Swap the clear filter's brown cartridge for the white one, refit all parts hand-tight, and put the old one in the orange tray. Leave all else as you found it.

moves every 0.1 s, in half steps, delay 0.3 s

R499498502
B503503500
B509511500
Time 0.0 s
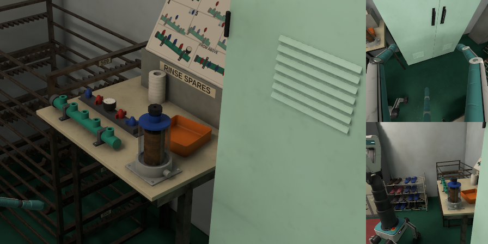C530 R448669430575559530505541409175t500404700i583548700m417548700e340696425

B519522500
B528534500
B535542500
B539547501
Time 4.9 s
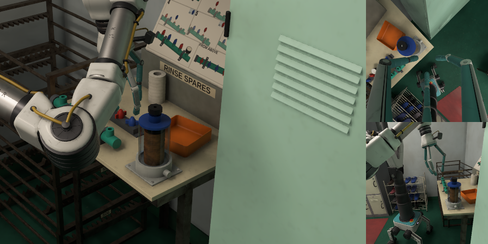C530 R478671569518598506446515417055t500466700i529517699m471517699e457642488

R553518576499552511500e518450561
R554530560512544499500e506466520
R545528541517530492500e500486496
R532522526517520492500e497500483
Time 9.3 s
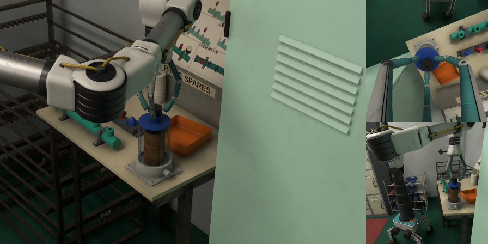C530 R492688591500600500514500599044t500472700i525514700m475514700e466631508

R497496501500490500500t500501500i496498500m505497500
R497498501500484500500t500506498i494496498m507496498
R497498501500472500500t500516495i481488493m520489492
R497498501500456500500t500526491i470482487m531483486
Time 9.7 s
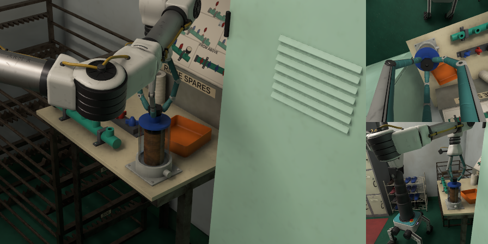C530 R492688591500600500511500599034t500477700i520512700m480512700e466631508

R497496501500424500500t500521493i476486490m526486489
R496496503500396500500i476486490
R496496503500376500500i475486490m526485489
R496496503500368500500m527485489
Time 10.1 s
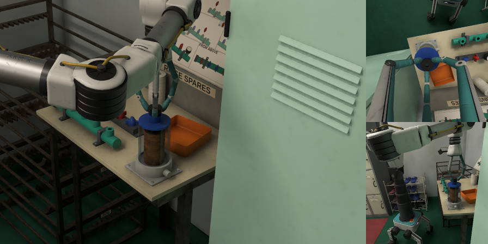C530 R492688591500600500492500600030t500479699i518510699m481511700e466630508

R496496503500366500500t500523492i471484488m530483487
R496496503500364500500t500526491i468482486m533481485
R496496503500364500500t500528490i467482485m535480484e500488496
R495496502500364500500
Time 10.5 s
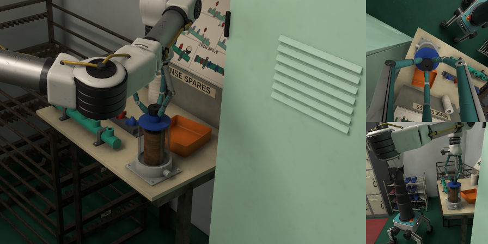C530 R492688591500600500422500562030t500479699i518510699m481511700e467629508

R495496502500366500500t500527490
R495496502500366500500
R495496502500366500500
R495496502500366500500
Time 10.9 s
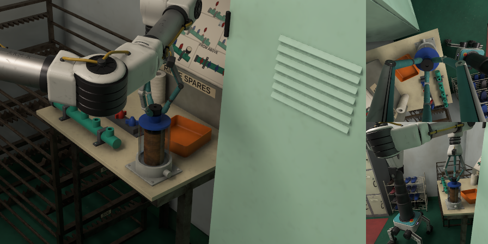C530 R492688591500600500400500497030t500479699i518510699m481511700e467628508

R495496502500366500500
R493496501500366500500
R494496499500364500500i466482484
R494496499500364500500
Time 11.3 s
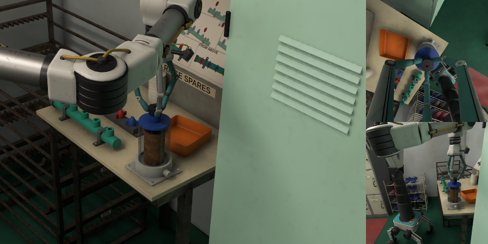C530 R492688592500600500432500427030t500479699i518510699m481511700e467627508

R494496499500364500500
R494496499500366500500
R496496500500366500500
R496496498500366500500
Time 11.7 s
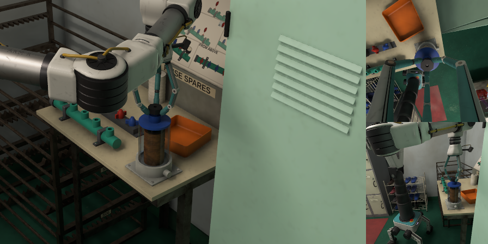C530 R492688592500600500505500400030t500479699i518510699m481511700e467626508

R496496498500366500500
R496496498500366500500
R496496498500366500500
R498496499500366500500t500526491i465483484m535479483
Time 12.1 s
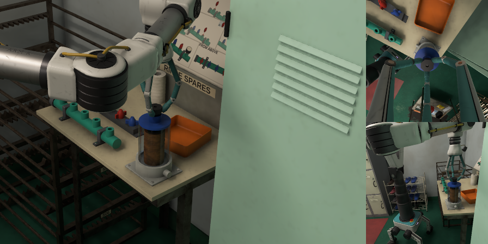C530 R492688592500600500575500433030t500479698i518510699m481511700e467625507

R498496499500366500500e500488496
R498496499500366500500
R498496499500364500500
R498496499500372500500
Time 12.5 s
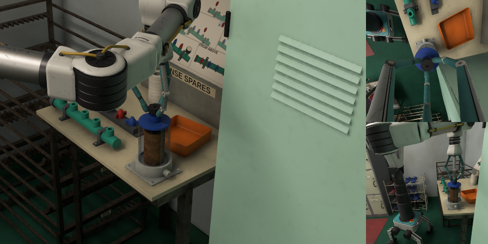C530 R492688592500600500600500506030t500479699i518511699m481511700e467625507

R499496502500410500500
R499496502498452499500
hold
hold
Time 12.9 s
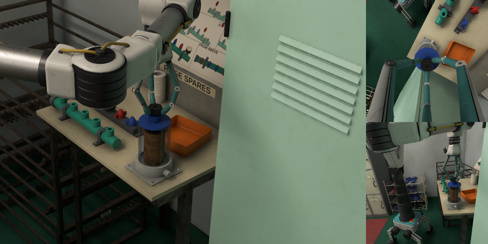C530 R492688592500600500562500578030t500479699i518511699m481511700e467623506

hold
R499496502500504500500t500519494i474486490m527485489
R499496502500512500500t500507498i491495497m510495497
R499496502500550500500t500499500i500501500m499500500
R497496501500594500500t500499500i501501500m499500500
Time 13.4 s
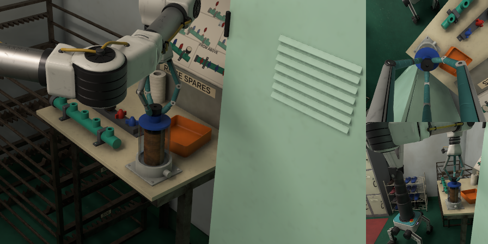C530 R492688592500600500556500583030t500479699i518511699m481511700e467623507

R497496501500626500500t500499500i500502500m498500500
R497496501500638500500t500498500i500502500m498501500
R497498501500640500500t500495500i503503500m495502500
R497498501500640500500t500495500i504502500
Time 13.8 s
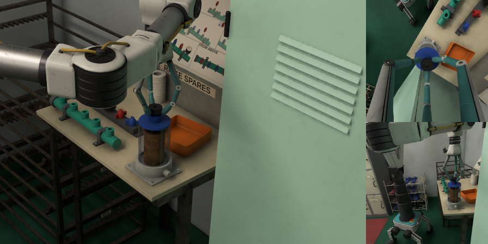C530 R492687592500600500574500567034t500477699i521511699m480512700e467623507

R497498501500640500500m497501500
R497498501498640499500
R496498500498640499500
R496498503501640498500m501500500
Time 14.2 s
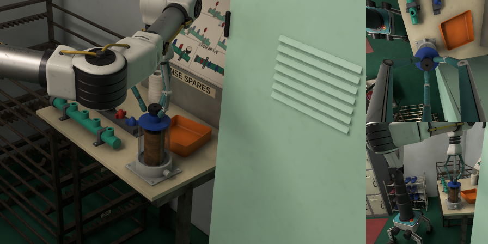C530 R492687592500600500600500491043t500472699i523514700m475514700e467624507

R496498503501640498500
R497496501501640498500
R497496501500640500500t500500501e499500497
R497496501500640500500
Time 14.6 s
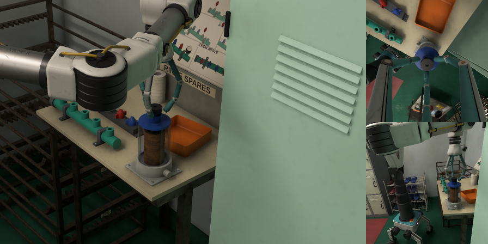C530 R492687592500600500561500420045t500471699i524514700m475514700e467625507

R497498501500640500500
R496498500500640500500
R497498501500640500500
R497498501500640500500
